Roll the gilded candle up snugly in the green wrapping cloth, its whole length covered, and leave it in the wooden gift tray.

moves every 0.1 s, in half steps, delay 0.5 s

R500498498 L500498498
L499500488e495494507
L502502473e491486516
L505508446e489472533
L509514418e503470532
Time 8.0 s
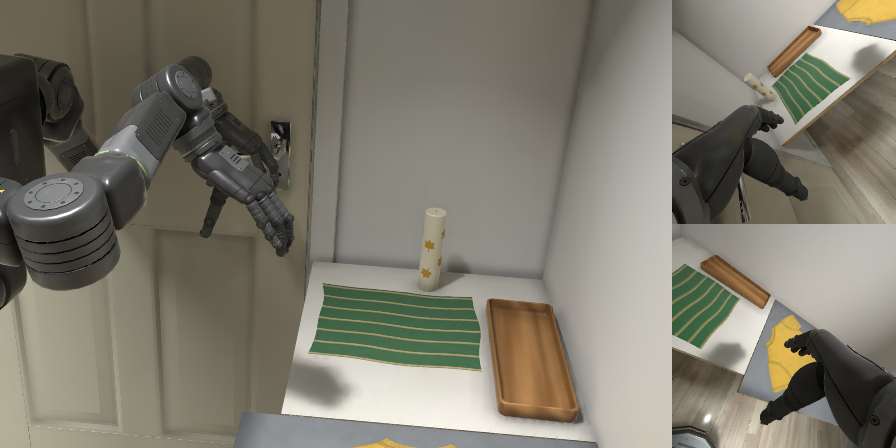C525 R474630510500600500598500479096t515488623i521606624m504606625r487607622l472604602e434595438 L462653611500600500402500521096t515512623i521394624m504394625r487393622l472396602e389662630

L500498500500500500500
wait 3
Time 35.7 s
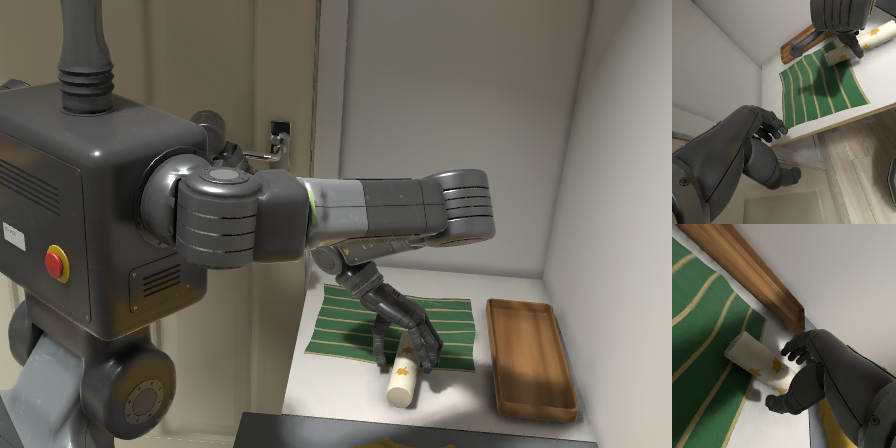C525 R539697533509597477596486476065t515507624i521587626m504586626r488587622l473590609e545610496 L475669589500600500401500484055t515488624i521418626m504418625r488417622l472415609e388665583

hold
Rt500505500i500496500m500495500r500495500l500496500
Rt500504500i500496500m500495500r500495500l500496500
Rt500504500i500495500m500494500r500495500l500495500
Rt500504500i500495500m500494500r500495500
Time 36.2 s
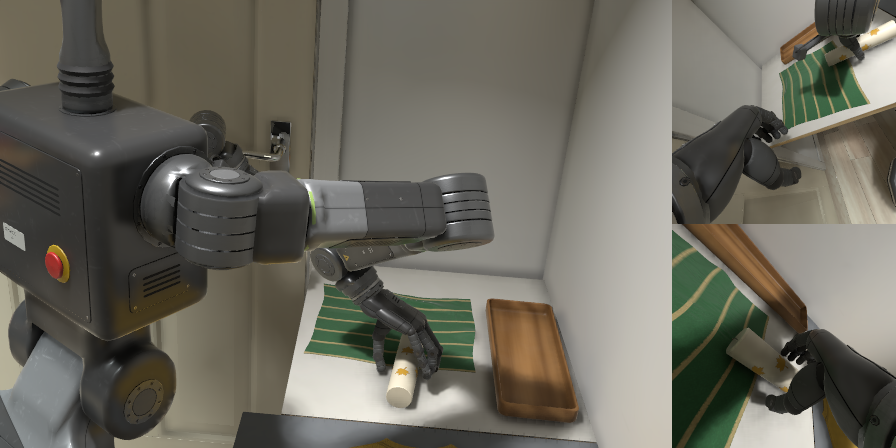C525 R539698533509597477596486476064t515508624i521586626m504586626r488586622l473588609e544610496 L475669589500600500401500484055t515488624i521418626m504418625r488417622l472415609e388665583

Rt500504500i500495500m500494500r500495500l500496500
Rt500504500i500495500m500494500r500495500l500495500
Rt500504500i500495500m500500499r500495500
Rt500499500i500494500r500495500l500496500
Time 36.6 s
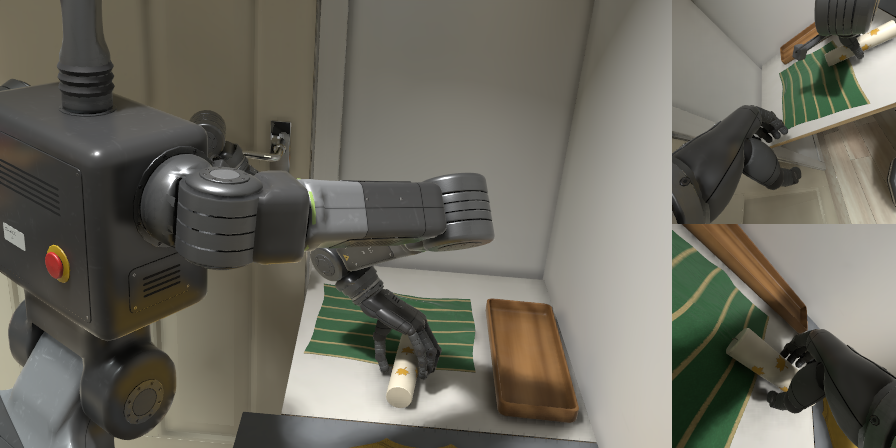C525 R539698533509597477596486476051t515513624i521580626m504578626r488579622l473582609e544610496 L475669589500600500401500484055t515488624i521418626m504418625r488417622l472415609e388665583

Ri500494500r500495500l500496500
Ri500494500r500500499l500495500
Rt500506499i500498499m500499500r500499500l500495500
Rt500516498i500496499m500497500r500498500
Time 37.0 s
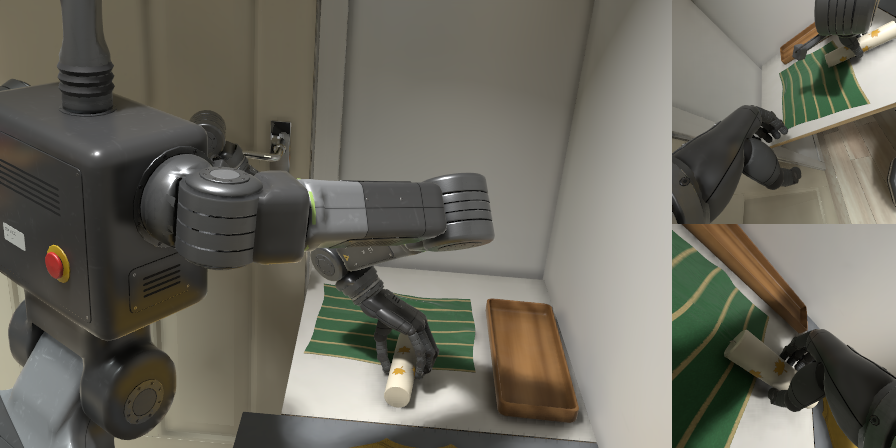C525 R539698533509597477596486476041t515517625i521573626m504574625r488573622l473576609e544610496 L475669589500600500401500484055t515488624i521418626m504418625r488417622l472415609e388665583

Rt501523496i500493498m500495499r500498500
Rt501521496i500490498m500495499r500497499
Rt501521496i499487497m500495499r500495499l499498500
Ri499486497r500495499
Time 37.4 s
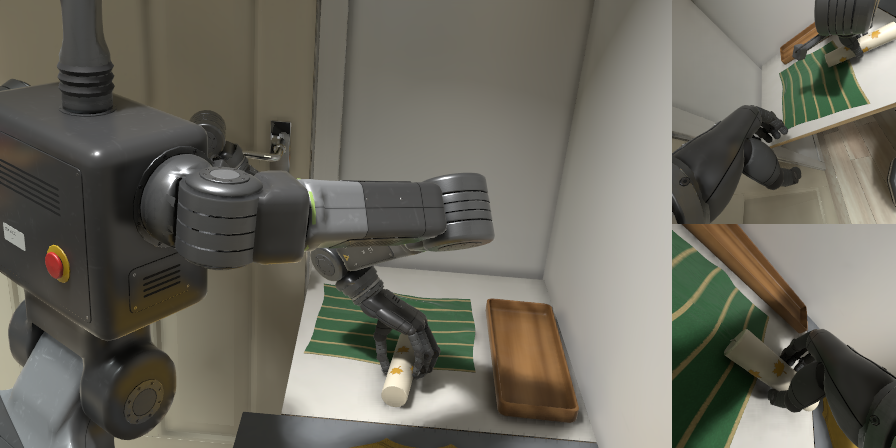C525 R539698533509597477596486476041t515516624i521570626m504575625r488571622l473570609e544610496 L475669589500600500401500484055t515488624i521418626m504418625r488417622l472415609e388665583

hold
hold
R500490498
R500480500
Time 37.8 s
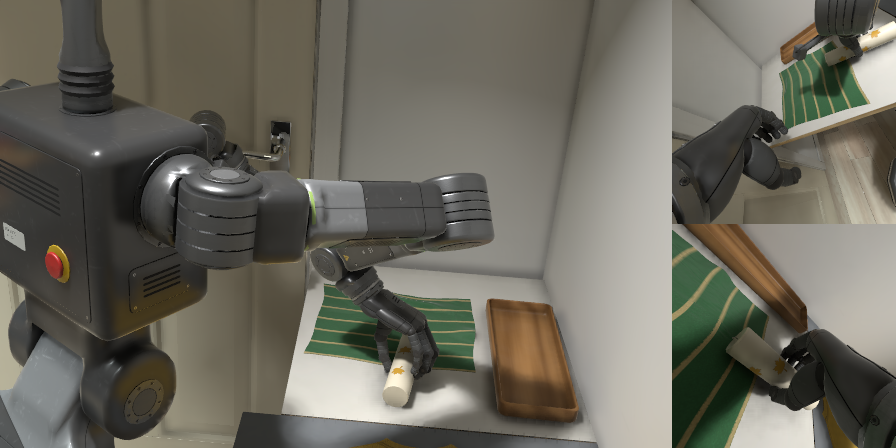C525 R539698533509597477596486476037t516520624i521571626m504572625r487571622l473569609e544610496 L475669589500600500401500484055t515488624i521418626m504418625r488417622l472415609e388665583

R499468506
R497462517502498500500
R497466535500496500500 L498498498
R498474556500494500500
